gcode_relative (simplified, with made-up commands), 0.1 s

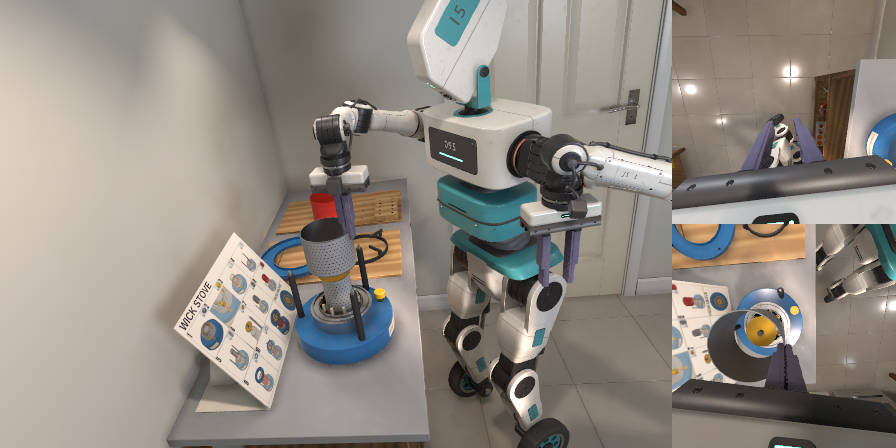R 504 66 316, 0 0 -100, -73 68 0, 2. L 221 420 257, 0 0 -100, 92 -39 0, 37. Base. Camera 836 951 829, -29 -84 -45, -90 40 -18

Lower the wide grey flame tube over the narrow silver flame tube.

T1 G91 G1 X0.4 Y-0.3 Z-8.3 A0.0 B0.0 C0.0 S0.0
